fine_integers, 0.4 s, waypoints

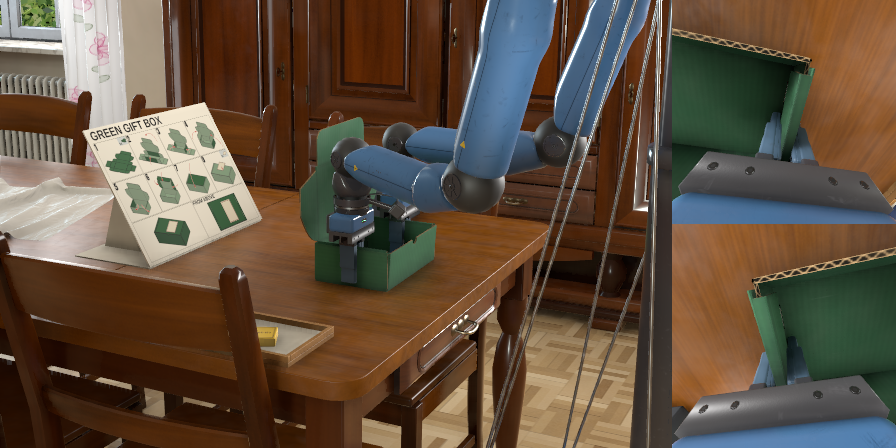R 504 -142 15, 1 0 -100, -13 99 0, 13. L 472 81 23, 0 0 -100, -13 99 0, 13. Base. Camera -587 1659 636, 55 -79 -26, -82 -57 0
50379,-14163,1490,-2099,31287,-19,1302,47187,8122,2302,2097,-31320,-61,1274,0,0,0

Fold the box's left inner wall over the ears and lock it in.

50245,-14212,864,-2055,31391,83,352,47230,7920,768,2074,-31312,-22,937,-35,-16,-1
